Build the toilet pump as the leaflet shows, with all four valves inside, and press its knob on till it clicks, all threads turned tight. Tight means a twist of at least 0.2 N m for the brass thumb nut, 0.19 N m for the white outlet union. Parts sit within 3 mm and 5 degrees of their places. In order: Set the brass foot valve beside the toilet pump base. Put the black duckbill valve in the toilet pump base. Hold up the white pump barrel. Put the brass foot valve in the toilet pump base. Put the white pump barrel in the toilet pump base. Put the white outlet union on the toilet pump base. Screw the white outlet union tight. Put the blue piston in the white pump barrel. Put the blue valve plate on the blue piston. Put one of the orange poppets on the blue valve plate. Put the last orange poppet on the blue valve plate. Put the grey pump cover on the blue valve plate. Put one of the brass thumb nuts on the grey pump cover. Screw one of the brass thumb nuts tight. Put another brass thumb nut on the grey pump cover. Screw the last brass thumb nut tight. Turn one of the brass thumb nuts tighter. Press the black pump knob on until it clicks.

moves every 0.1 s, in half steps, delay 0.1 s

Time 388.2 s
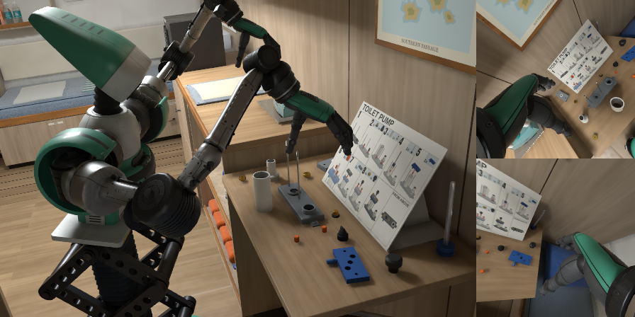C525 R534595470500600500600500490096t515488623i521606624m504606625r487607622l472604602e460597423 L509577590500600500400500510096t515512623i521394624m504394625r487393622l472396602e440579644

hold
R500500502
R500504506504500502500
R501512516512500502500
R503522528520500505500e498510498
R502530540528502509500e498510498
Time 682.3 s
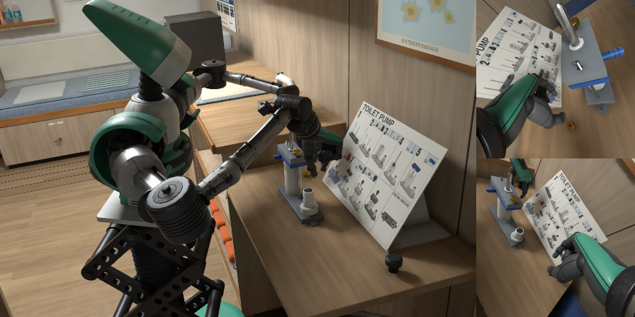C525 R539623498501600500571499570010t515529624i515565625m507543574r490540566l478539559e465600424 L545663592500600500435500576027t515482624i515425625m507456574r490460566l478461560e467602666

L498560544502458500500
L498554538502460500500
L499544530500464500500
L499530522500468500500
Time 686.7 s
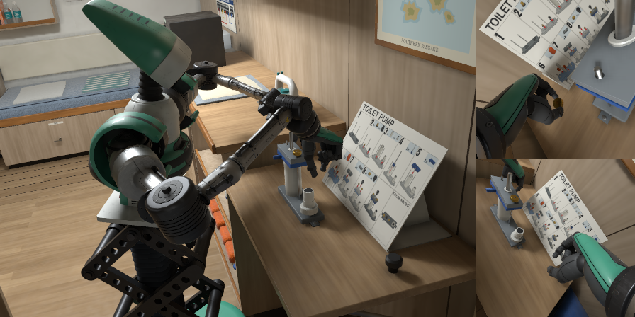C525 R539623498501600500571499570010t515529624i515565625m507543574r490540566l478539559e465600424 L541657598501600500402501520010t515470624i515435625m507455563r490458556l478458551e460602668

L480402493500462500500e516478495
L478410493500462500500
L476418491500462500500
L477430487502462502500
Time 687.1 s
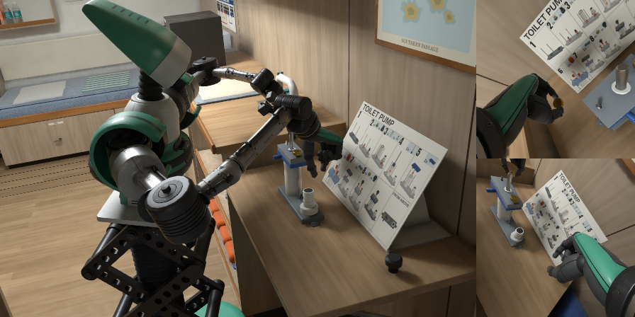C525 R539623498501600500571499570010t515529624i515565625m507543574r490540566l478539559e464600424 L537639597502600499400502493010t515470624i515435625m507455563r490458556l478458551e463598667

L477442481502460502500
L475454471502460502500
L472472459502460502500
L470486449500462500500e574472453
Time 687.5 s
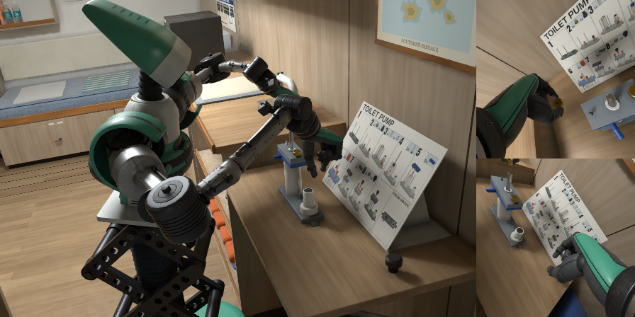C525 R539623498501600500571499570010t515529624i515565625m507543574r490540566l478539559e464600424 L533630593502600500405502469010t515470624i515435625m507455563r490458556l478458551e471595664

L473502443500466500500e577476444
L477510443502470502500e573476443
L484514455502478502500e556482451
L489510469500486500500e534482464
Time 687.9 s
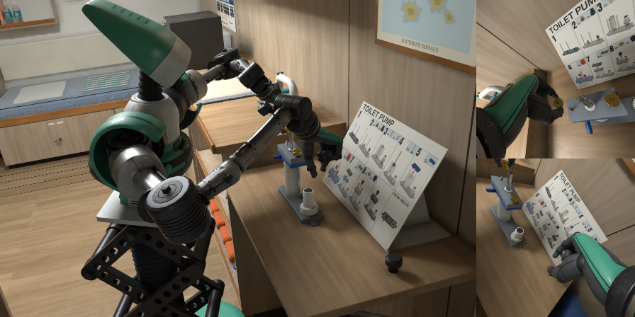C525 R539623498501600500571499570010t515529624i515565625m507543574r490540566l478539559e465600424 L527631581501600501415502447010t515470624i515435625m507455563r490458556l478458551e488589651

L495504486500492500500e515488485
L496502494e506490492
L498500498e500488498
Le498488500
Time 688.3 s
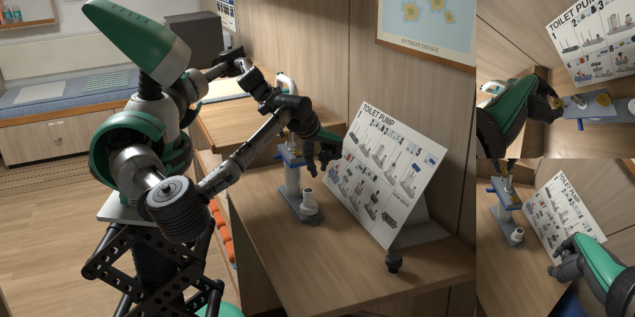C525 R539623498501600500571499570010t515529624i515565625m507543574r490540566l478539559e464600424 L527632579501600500417501444010t515470624i515435625m507455563r490458556l478458551e490587649

hold
hold
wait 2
L498502500
L498506500498500502500
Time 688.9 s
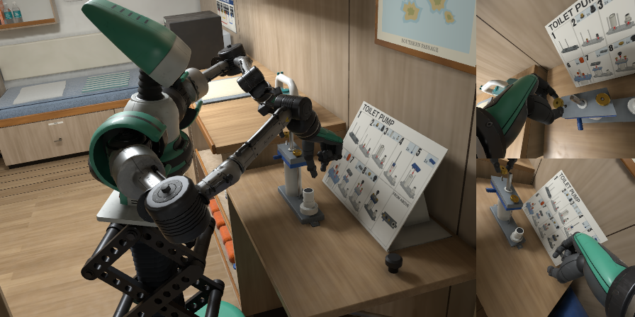C525 R539623498501600500571499570010t515529624i515565625m507543574r490540566l478539559e464600424 L527632579501600501417501444010t515470624i515435625m507455563r490458556l478458551e490586649

L498510500
L498510500
L498510500498500500500
L500510500
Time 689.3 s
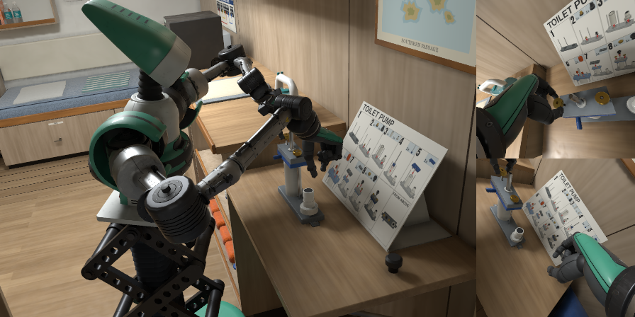C525 R539623498501600500571499570010t515529624i515565625m507543574r490540566l478539559e464600424 L526633579501600500417500444010t515470624i515435625m507455563r490458556l478458551e489587649

L500512500
L500512500
L498510500
L500510500
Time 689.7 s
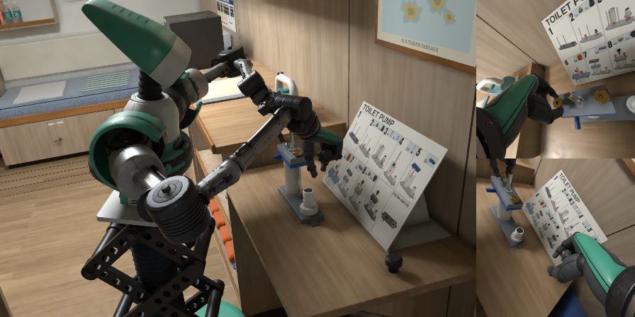C525 R539623498501600500571499570010t515529624i515565625m507543574r490540566l478539559e464600424 L526636579500600499417500444010t515470624i515435625m507455563r490458556l478458551e489588649

L500508500
hold
hold
Lt501496499i501504499m500500501r500500501l500500501
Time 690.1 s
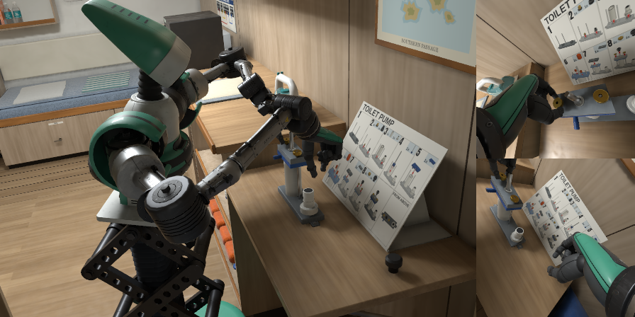C525 R539623498501600500571499570010t515529624i515565625m507543574r490540566l478539559e464600424 L526637579501600499417500444010t515470624i515435625m507455563r490458556l478458551e489588649

Lt500504500i500496500m500500502r500501502l500501502
Lt500505500i500496500m500500503r500501503
Ll501501502
Li500498500m500500502r500500502
Lm500500502l501500501
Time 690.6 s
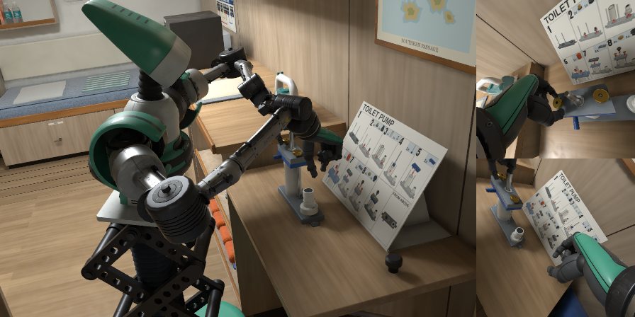C525 R539623498501600500571499570010t515529624i515565625m507543574r490540566l478539559e464600424 L526637579501600499417500444017t515475624i515431625m507455566r490459559l479460553e489589649

Lt500499500i500501500r500500502l500500501
Lt500495499i500505499m500500502l500500501
Lt501489498i501510498l500500501
Lt501487498i502513498
Lt498489498r500500501
Li502511498
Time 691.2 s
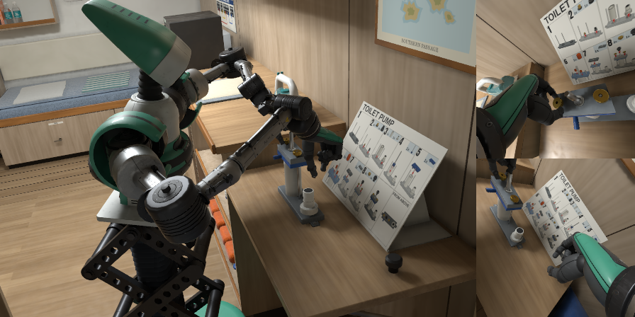C525 R539623498501600500571499570010t515529624i515565625m507543574r490540566l478539559e464600424 L526637579501600499417500444010t516470623i516435624m507455568r490459561l478459555e489589649

Lt497489498i503511497m500500501l501500501
Lt497488498i504511497
Lt496487498i504512497
Lt497487497i504512496
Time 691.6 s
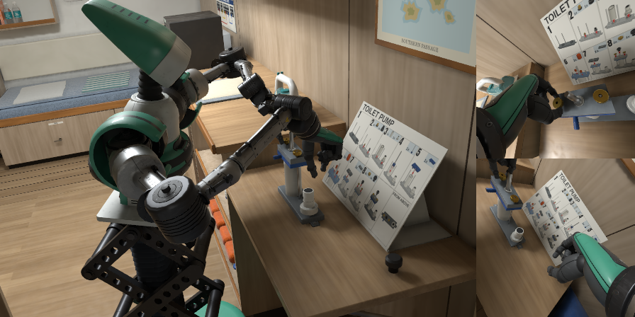C525 R539623498501600500571499570010t515529624i515565625m507543574r490540566l478539559e464600424 L526637579501600499417500444009t511469624i519436625m507455569r490459562l479459556e489588649

Lt498486497i503513496
Lt499486498i502513497
Li501513497
Lt497498500i503502500
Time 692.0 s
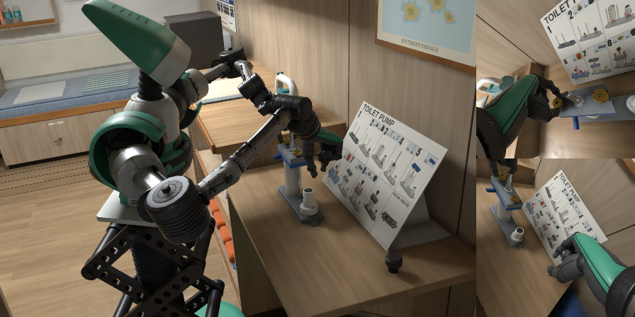C525 R539623498501600500571499570010t515529624i515565625m507543574r490540566l478539559e464600424 L526637579501600499417500444004t504466624i526439625m507455569r490459562l479459556e490588649

Lt496501500i504499500
Lt496502500i503497500
Lt500505500i499495500
Lt507507500i493493500
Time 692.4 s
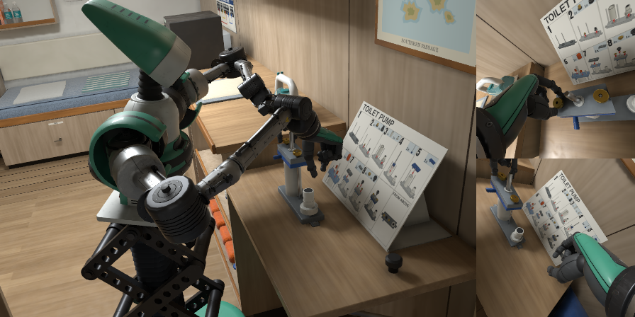C525 R539623498501600500571499570010t515529624i515565625m507543574r490540566l478539559e464600424 L526637579500600499417500444005t499466624i531439625m507455569r490459562l479459556e489589649

Lt513508500i487493500
Lt514506500i487495500
Lt510500499i492501499
Lt505493498i497508498
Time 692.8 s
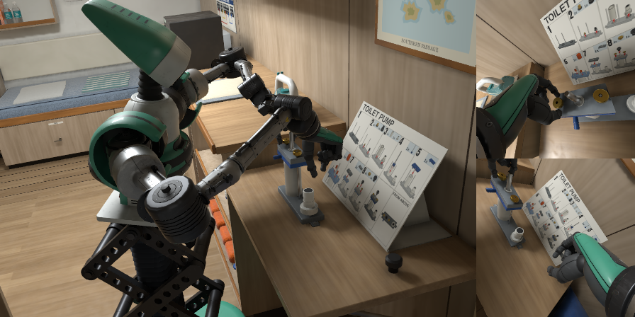C525 R539623498501600500571499570010t515529624i515565625m507543574r490540566l478539559e464600424 L526637579501600499417500444016t511474624i519431625m507455569r490459562l479459556e489589649

Lt502487498i501513498
Lt498488498i501512498
Li502511498
Lt497489497i503511497
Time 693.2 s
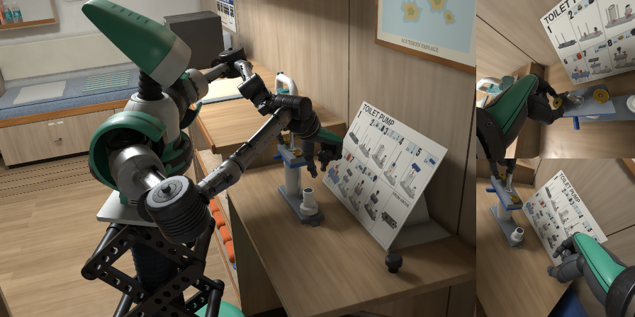C525 R539623498501600500571499570010t515529624i515565625m507543574r490540566l478539559e464600424 L526637579501600499417500444010t515470624i516435625m507455569r490459562l479459556e489588649

Lt497489497i504511497
Lt497488497i504512496
Lt497487498i504512497
Lt498486498i504513497
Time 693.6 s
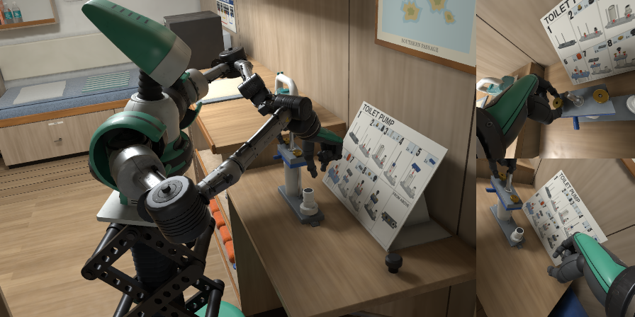C525 R539623498501600500571499570010t515529624i515565625m507543574r490540566l478539559e464600424 L526637579501600499417500444009t510469624i520436625m507455569r490459562l479459556e489588649

Lt499486498
Lt500486498i500513497
Lt497497500i503503500
Lt496500500i504500500
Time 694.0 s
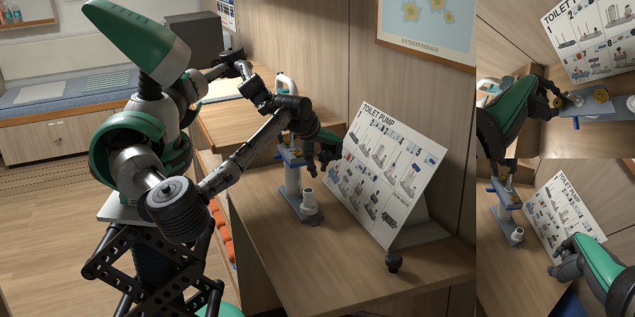C525 R539623498501600500571499570010t515529624i515565625m507543574r490540566l478539559e464600424 L526637579501600499417500444003t503465624i527440625m507455569r490459562l479459556e490588649

Lt495502499i504498499
Lt498503499i501497499
Lt504506500i496494500
Lt511508500i489493500
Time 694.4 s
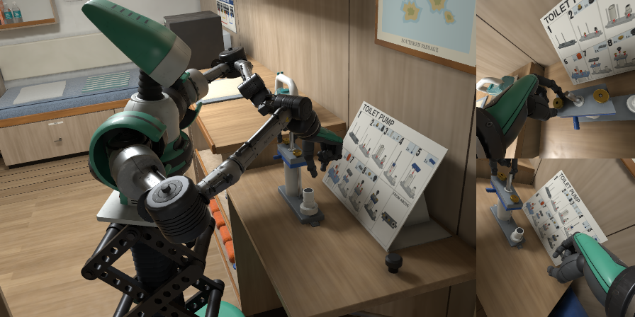C525 R539623498501600500571499570010t515529624i515565625m507543574r490540566l478539559e464600424 L526637579501600499417500444005t499467624i531439625m507455569r490459562l479459556e489589649

Lt515507500i487494500
Lt512502500i490498500
Lt507495499i495505499
Lt503489498i499511498
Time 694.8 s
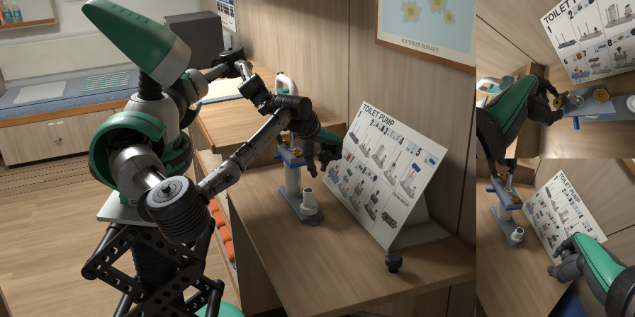C525 R539623498501600500571499570010t515529624i515565625m507543574r490540566l478539559e464600424 L526637579501600499417500444015t515474624i517432625m507455569r490459562l479459556e489589649

Lt501487498i501513498
Lt498489498
Li502511497
Lt497489497i503511496
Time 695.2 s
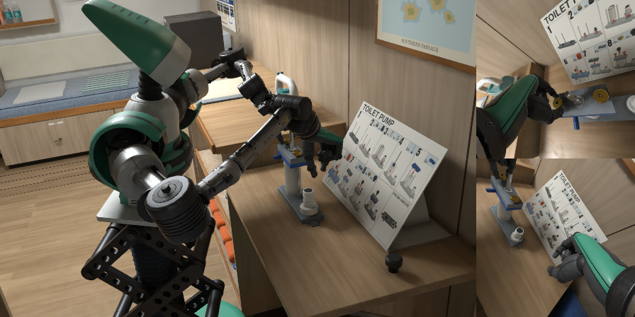C525 R539623498501600500571499570010t515529624i515565625m507543574r490540566l478539559e464600424 L526637579501600499417500444010t514470624i516435625m507455569r490459562l479459556e489588649

Lt497488497i504512496
Lt496487498i505512497
Lt496486498i504512497
Lt497485498i503513497
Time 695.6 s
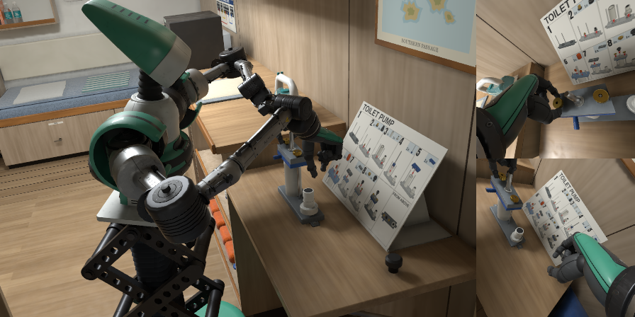C525 R539623498501600500571499570010t515529624i515565625m507543574r490540566l478539559e464600424 L526637579501600499417500444008t508469624i523437625m507455569r490459562l479459556e489588649

Li501513497
Lt501487498i500513497
Lt497499500i503502500
Lt496501500i505499500
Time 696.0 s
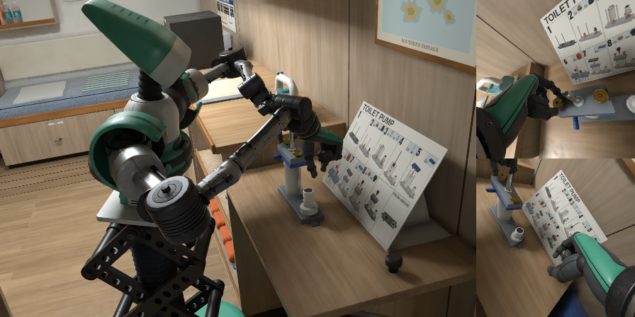C525 R539623498501600500571499570010t515529624i515565625m507543574r490540566l478539559e464600424 L526637579501600499417500444002t502465624i528441625m507455569r490459562l479459556e490588649

Lt497503500i503497500
Lt502505499i499495499
L498500500t509508500i492493500
Lt514507500i487493500
